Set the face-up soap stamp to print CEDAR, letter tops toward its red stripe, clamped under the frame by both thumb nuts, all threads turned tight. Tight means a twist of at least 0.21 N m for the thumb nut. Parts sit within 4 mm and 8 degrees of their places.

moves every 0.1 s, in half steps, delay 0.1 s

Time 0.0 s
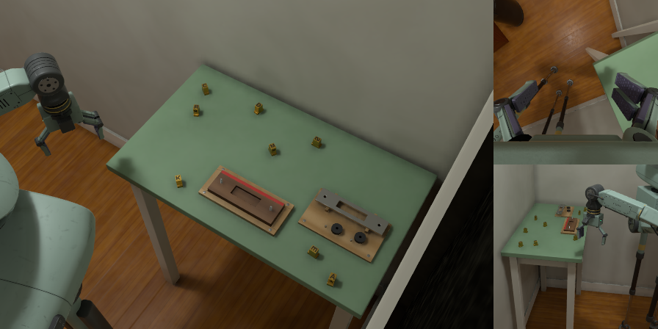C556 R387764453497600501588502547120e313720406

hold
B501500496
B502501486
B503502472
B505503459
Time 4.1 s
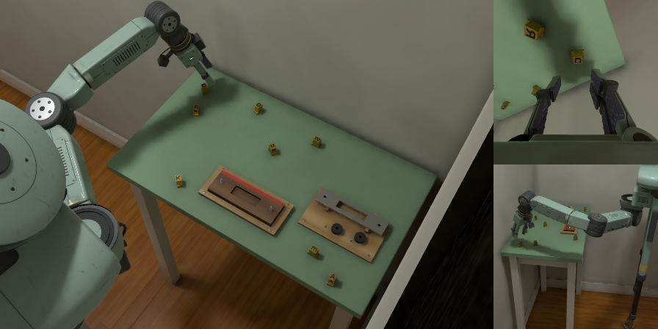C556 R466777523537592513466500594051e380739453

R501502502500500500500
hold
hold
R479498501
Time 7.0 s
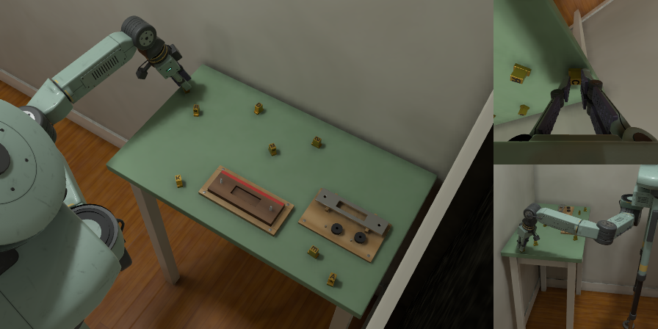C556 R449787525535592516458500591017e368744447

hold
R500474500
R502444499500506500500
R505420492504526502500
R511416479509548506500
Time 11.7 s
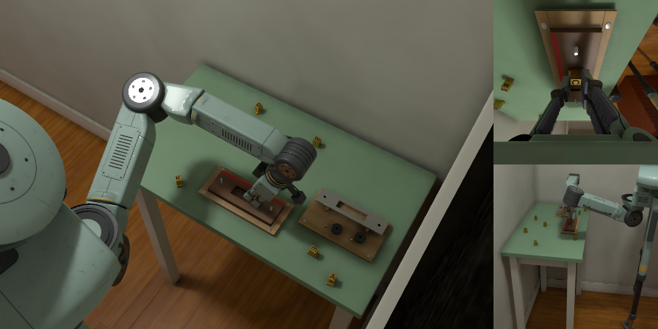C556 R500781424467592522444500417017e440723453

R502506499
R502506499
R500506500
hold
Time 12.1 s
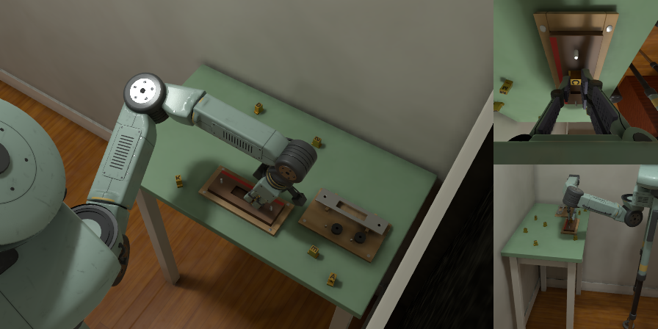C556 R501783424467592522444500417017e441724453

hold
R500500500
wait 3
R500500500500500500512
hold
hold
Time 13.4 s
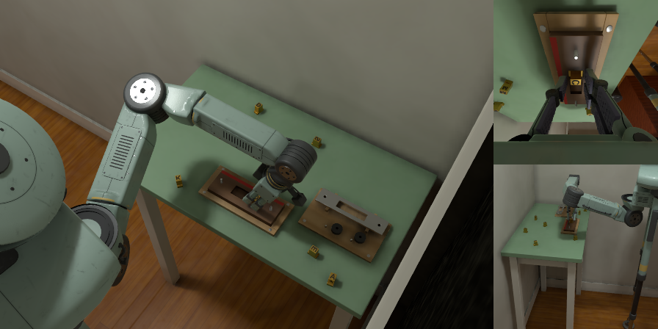C556 R501783424467592522444500417029e441724453

R504456495499496491500
R515450483496480460500
R529454470492464432500
R538470462491456418500
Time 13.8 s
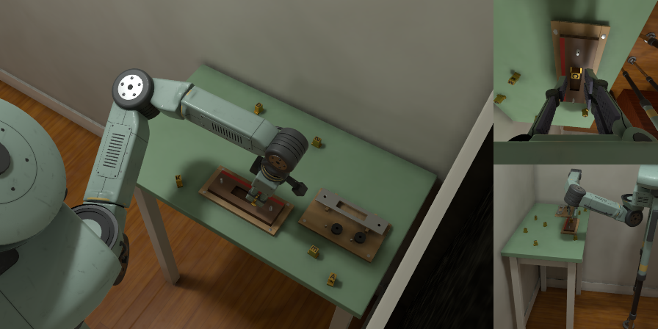C556 R504773420491598516458511410029e431720454

R547484454491448418500e424520517
R552494444485436439500e478512507
R558498435473426458500e526498496
R560500434467420474500e564514497
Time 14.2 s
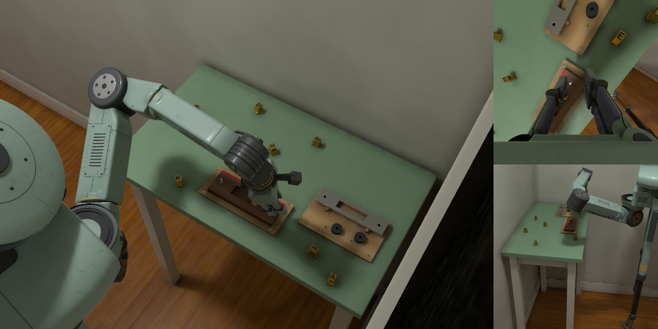C556 R516770408532594513512510401029e425722455

R555502434467418485500e588510489
R555504434479418497500e617494469
R554510435493424504500e632480447
R547528447508444505500e618488444
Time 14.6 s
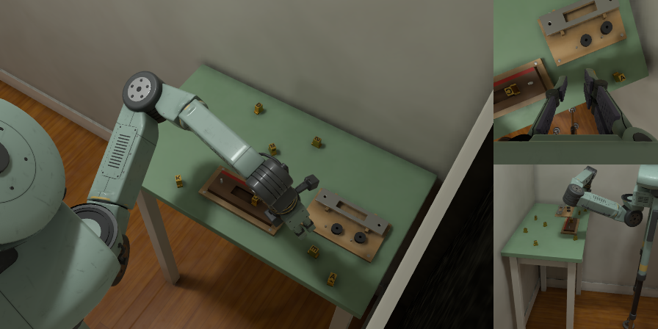C556 R528772394527595517567495426029e449721449

R533540463515466502500e596512454
R516538480510484501500e556522476
R505528492
R500516500
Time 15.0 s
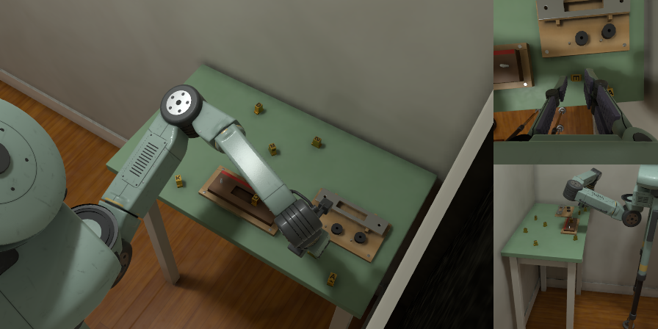C556 R533779389521594528578501438029e463723442

R500508500
hold
R500500500
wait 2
R503518501500498500500
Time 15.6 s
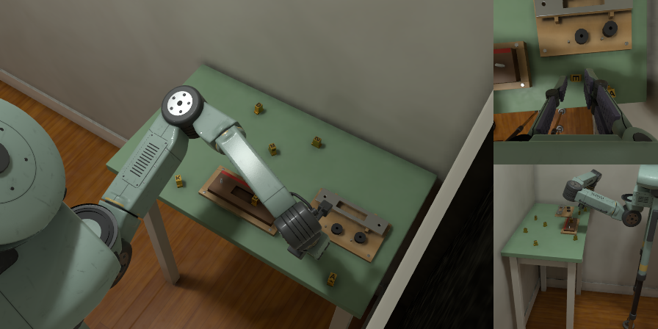C556 R533780389522593528578500438029e463724443

R503534501502498499494
R500534500
R500522500499500498500
R500512500
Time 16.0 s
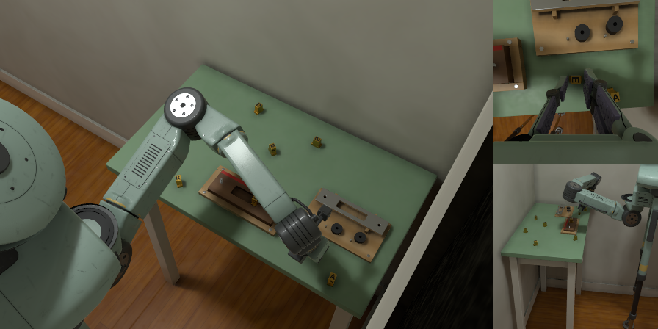C556 R533786389522593529579501438023e464727443

R500504500
hold
R500498500500500500490
hold
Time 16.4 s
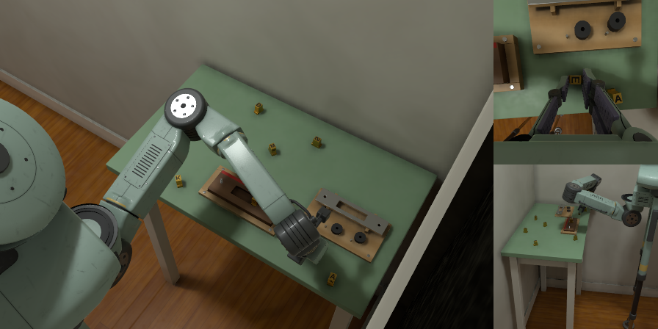C556 R533787389523593528579500438023e464727443

R500500500
hold
hold
hold
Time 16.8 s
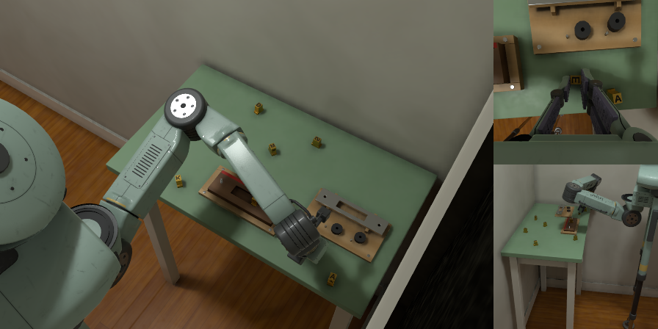C556 R533787389523593528579500438018e464727443

R500500500500500500494
hold
hold
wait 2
R500478500
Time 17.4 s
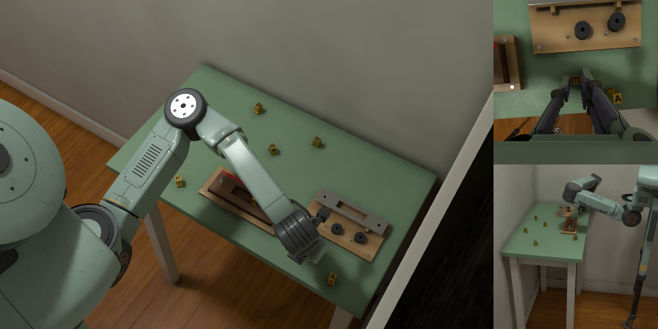C556 R533787389523593528579500438017e464727443

R500450500500502500500
R499424503497516499500
R491412508494534494500
R470432531494548490500e413516553
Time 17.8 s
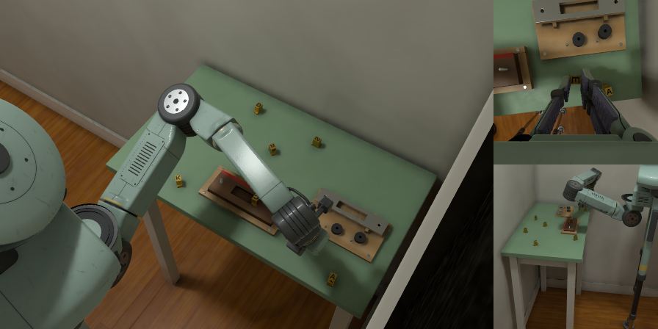C556 R533775389526593525573498432017e461723443

R449464554495558489500e384554571
R440486566507564496500
R436498567522568505500
R436502564532568513500
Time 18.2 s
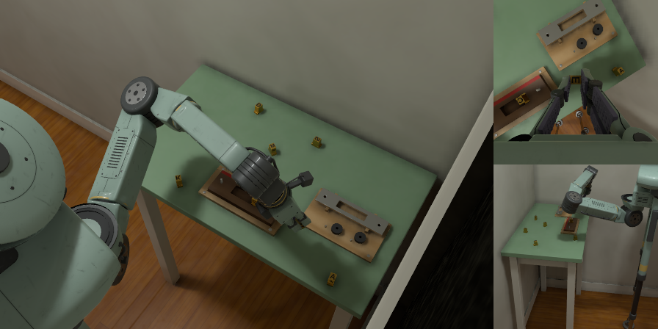C556 R520767403539591512529500404017e433732457

R436502567533570515500
R434502568519570514500
R434502568501568513500e408578515
R435504565484562508500e413602508
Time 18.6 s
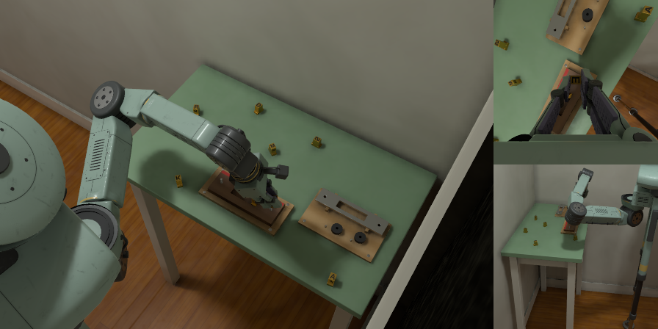C556 R507767416536593508482515403017e418738460

R437512561473554505500
R452536547479542504500
R473558529492528503500
R489554512
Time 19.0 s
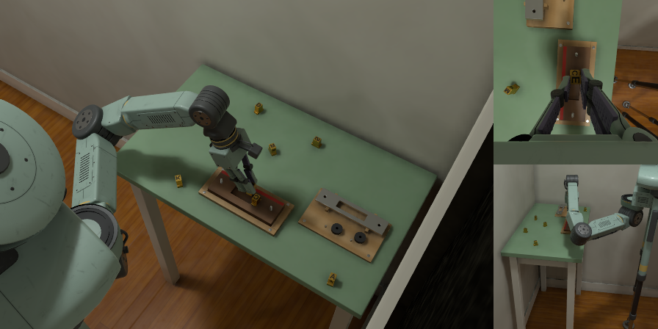C556 R495772427531593481448500415017e402760460

R497534502
R500518500500500500500
R500508500
R500502500
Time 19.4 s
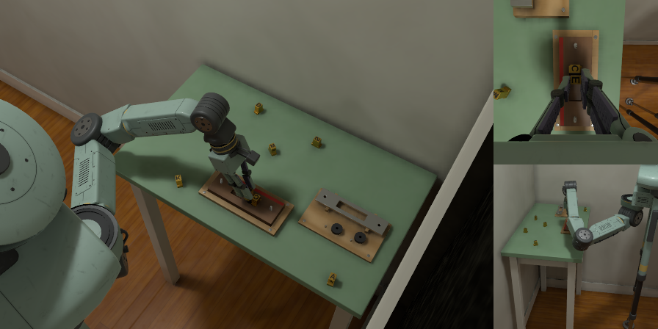C556 R494779428530593480445500416017e399767459

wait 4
R502500499
R506502498
R506506498500502500500
R502508499
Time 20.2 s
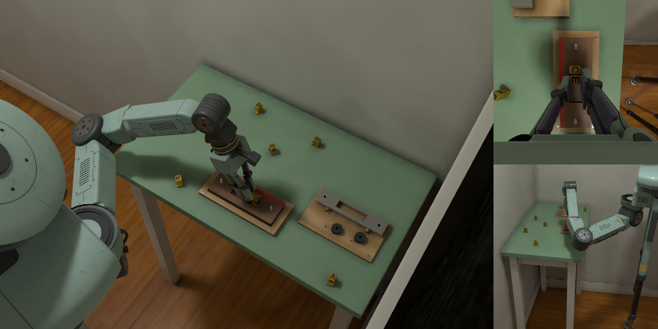C556 R495780428530593480445500417017e400767459

R500510500
R500510500
R502508499
R502506499
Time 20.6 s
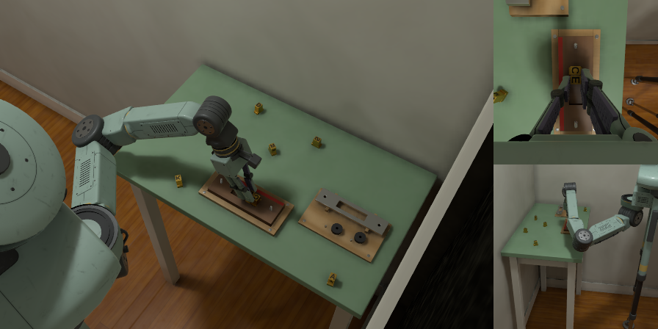C556 R495782428530593480444500417017e399768459

R502508499
R500508500
R500506500
hold
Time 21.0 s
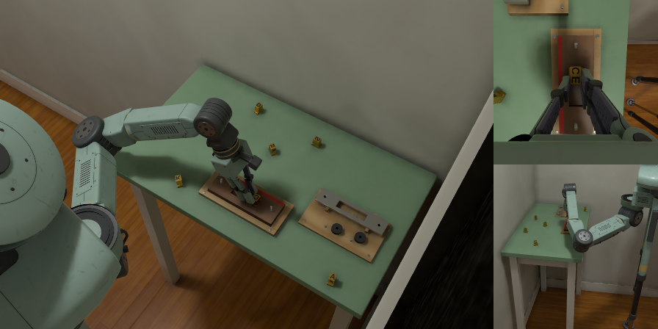C556 R495783428530593480444500417017e399769459

R500500500500500500500
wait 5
R500500500500500500512
hold
hold
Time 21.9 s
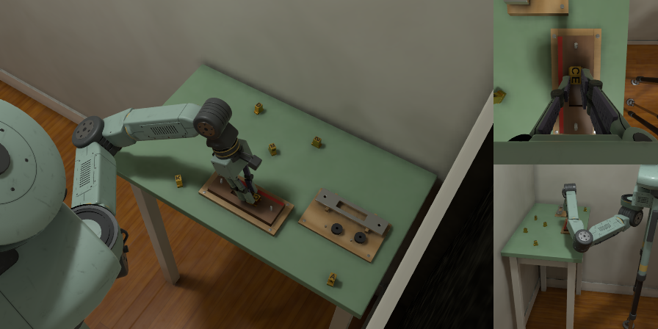C556 R495783428530593480444500417021e399769459

hold
hold
R500484500
R499460503501498502500
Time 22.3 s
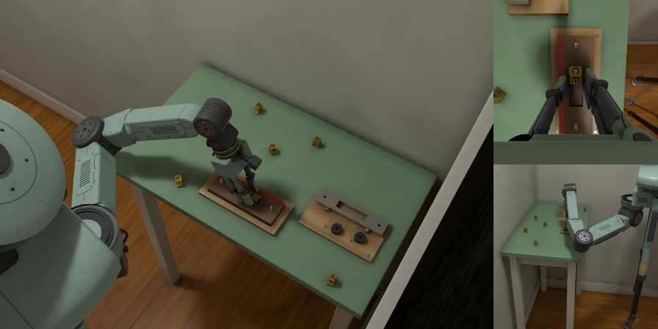C556 R495783428530593480444500417030e400768459

R503446524511478502500
R507446552524450504500
R510460572527428502500
R511484581526416496500
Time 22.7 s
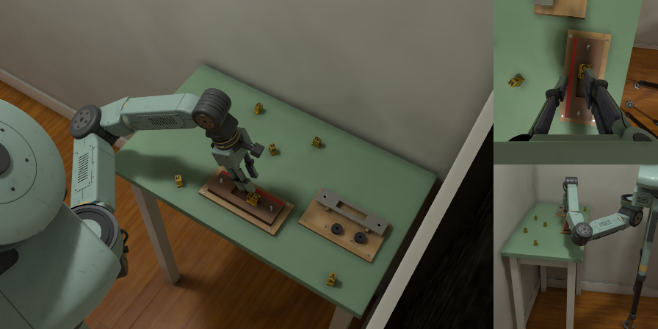C556 R496772435531595499467509406030e400752460

R509496586515406490500e495456496
R508500585501402483500e499484498
R511500581490402476500
R509500575481404474500
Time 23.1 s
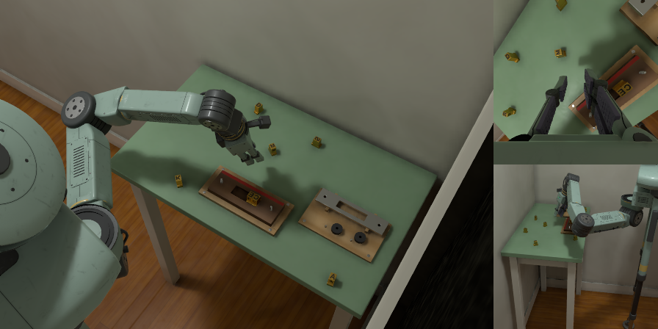C556 R498771452529592525529517406029e399746460

R508500573477406472500
R508502573478406469500
R508502573476406470500
R509502575475404471500e519516504
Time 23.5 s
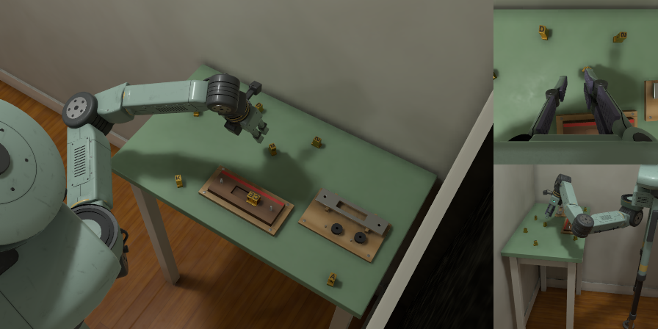C556 R500770470527591532590488457029e400748460

R510502576470406483500e535484504
R510504576462410496500e550448501
R508502576459416507500e564434497
R506502574458424512500e578436493
